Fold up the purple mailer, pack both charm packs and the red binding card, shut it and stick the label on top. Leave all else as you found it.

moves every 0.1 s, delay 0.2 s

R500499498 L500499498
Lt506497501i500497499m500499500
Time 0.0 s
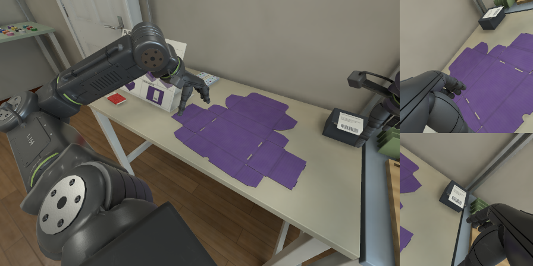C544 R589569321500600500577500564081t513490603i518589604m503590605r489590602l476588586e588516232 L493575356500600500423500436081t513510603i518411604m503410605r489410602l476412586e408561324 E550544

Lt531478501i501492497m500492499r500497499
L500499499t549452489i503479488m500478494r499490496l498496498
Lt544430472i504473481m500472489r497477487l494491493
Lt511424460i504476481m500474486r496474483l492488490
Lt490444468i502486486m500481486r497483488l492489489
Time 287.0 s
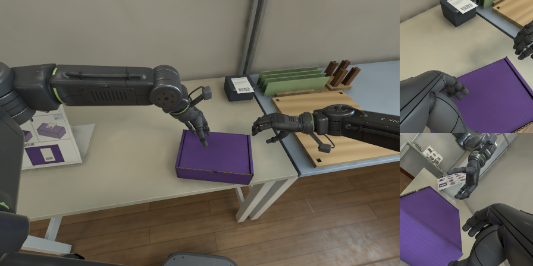C551 R548614339451587510415450519048t513509604i518570606m503569605r490570602l477572591e615554273 L501604330539579453490453413064t513499605i518423605m503422606r489422602l477421590e408548310 E505550

hold
hold
hold
hold
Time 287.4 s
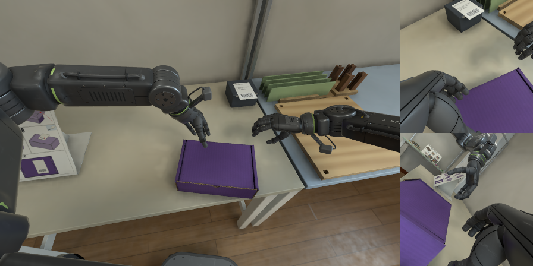C550 R548614338451587510415450519048t513509604i518570606m503569605r490570602l477572591e615554271 L501603329539579453490453412064t513499605i518423605m503422606r489422602l477421590e408548308 E505550

hold
hold
hold
hold
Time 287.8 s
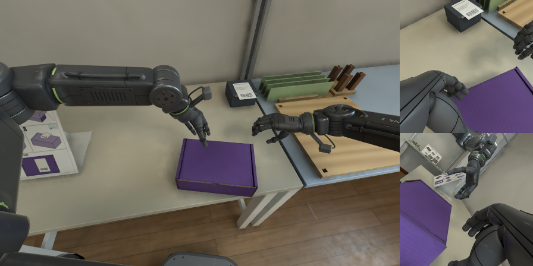C550 R548614339451587510415450519048t513509604i518570606m503569605r490570602l477572591e614554272 L501604330539579453490453412064t513499605i518423605m503422606r489422602l477421590e408549309 E505550

hold
hold
R500499501500501500500t500501500m500499500l500498500 L498499501501502500500t500501500i500501500r500501500l500501500
R501494509502505501500t500507500i500495500m500494500r500494500l500493500 L493497509506511500500t500497500i500505500m500505500r500505500l500505502
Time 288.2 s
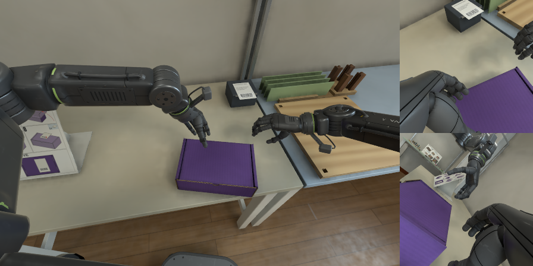C550 R548614339451587510415450519048t513509604i518570606m503569605r490570602l477572591e615554273 L501603330539579453490453412064t513499605i518423605m503422606r489422602l477421590e408549309 E505550

R503489519503510503500t500512500i500489500m500489500r500488500l500489500 L487495519511523500500
R504489533506519506500i500489500m500490500l500494500 L480495531518537501500i500505500m500505500r500505500l500505501
R505492543509526508500t500504500i500494500m500495500r500495500l500495500 L474496539523547501500t499497500i500504500m500505500r500504500l500503500
R505497549511532509500r500498500 L471498544527553501500t499497500
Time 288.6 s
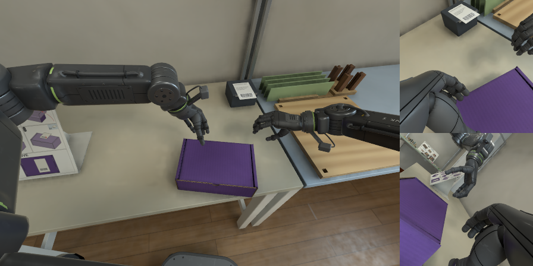C550 R548612344450585516418448524034t513516605i518563606m504562605r490562602l477563591e615555272 L498603334531583454476460412058t513497605i518427605m504427606r489426602l477426592e406549308 E505550

R504500551512534510500t500505499i500496499m500498499 L469500545528555501500t500497500r500502500e496513499
R503504550512535510500t500501500i500498500m500499500l500499500e495531498 L469503544528556501500t500497500e501513501
R502507549512535510500t500503499i500497499e484571494 L469504542527554501500t500497500
R500510548511535509500t500499500i500501500 L473506536524547501500t500496500i500503500m500501500
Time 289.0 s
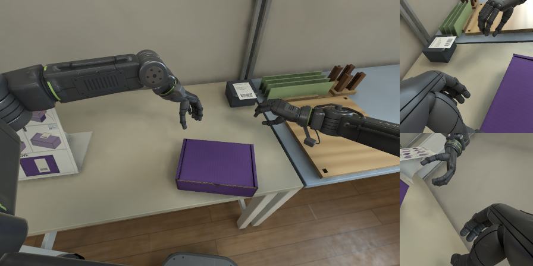C550 R550611364453574547440433545023t513522604i518557605m504558605r490559602l477561591e614566272 L486603352503596473421486440051t513494605i518430605m504431606r490429602l477429592e405554307 E505550

R502513549512536510500 L478507528519536501500t500499500i499500500m500500499
R507517548512539512500 L487505516512522501500t500497500i500502500m500501500
R508524542512538511500 Lt500500499i500499500m500499500
R504530529509531509500
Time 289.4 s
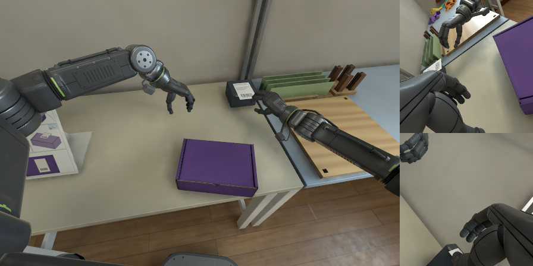C550 R549612380465564569464423553024t513521604i518557605m504558605r490558602l477560591e600597270 L479605363495600496403495478047t513491605i518432605m504431605r490430602l477428592e406558308 E505550

R500532516505523506500 Lt500501500
R498523505503513503500 L500499499500500500500
hold
R500503499
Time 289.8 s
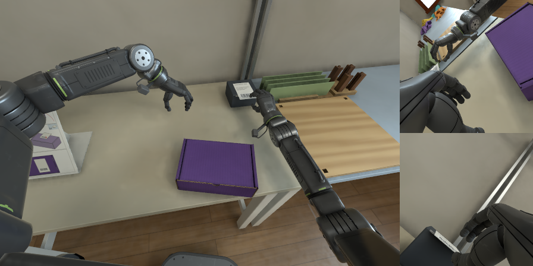C550 R551621390484554583490416553025t513521604i518558605m504558605r490558602l477560591e572617268 L478605364495600499402495483048t513491604i518431605m504430605r490430602l477428592e407558308 E505550

hold
hold
hold
hold
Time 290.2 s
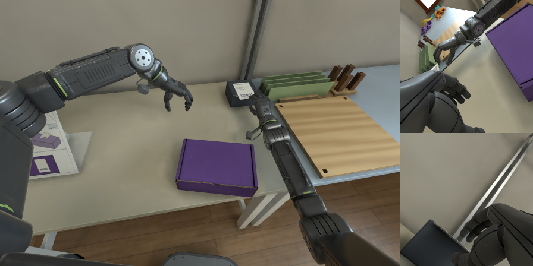C550 R550623390487553584492415552025t513521604i518558605m504558605r490558602l477560591e570618268 L478605364495600499402495483048t512491605i518431605m504430605r490430602l477428592e407558308 E505550

hold
L501499498
hold
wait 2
R499498506500501500500
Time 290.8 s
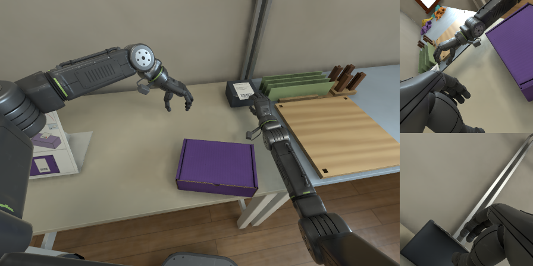C550 R550623390487553584492415552025t513521604i518558605m504558605r490558602l477560591e570618268 L478605364495600499402495483048t512491605i518431605m504430605r490430602l477428592e407558308 E505550

R498497514t500501500i500499500m500499500r500499500l500499500 L500499499
R498497519500502500500t500503500i500498500
R498498519500501500500t500501500m500498500r500498500l500498500
R498499515i500499500m500499500r500497500l500497500
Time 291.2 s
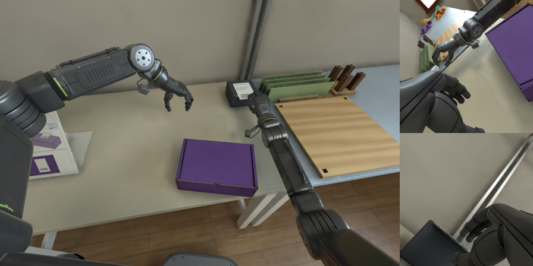C550 R550622394488553584492415553023t513522604i518557605m504557605r490558602l477560591e568617272 L478605364495600499402495483048t512491605i518431605m504430605r490430602l477428592e407558308 E505550

R499499510t500505499i500497499m500498499r500494500l500493500
Rt500503500i500496500m500495500r500496500l500496500
R500498502r500495500l500495500
R500499500t500502501i500497501r500495500l500495500
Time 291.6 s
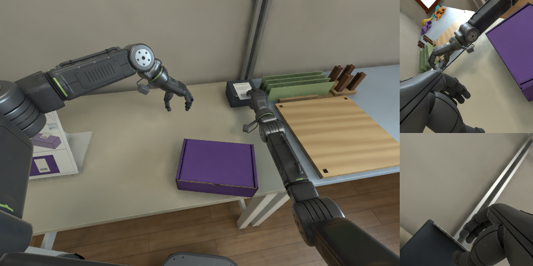C550 R549622399488553584493415553017t513525604i518554605m504555605r490553602l477554592e566614276 L478605364495600499402495483048t512491605i518431605m504430605r490430602l477428592e407558308 E505550

Rt500502501i500496500m500495500r500495500
Rt500503500i500495500m500495500r500495500l500495500
Rt500505500i500494500m500495500r500495500l500495500
Rt500505500i500495500m500495500r500495500l500495500
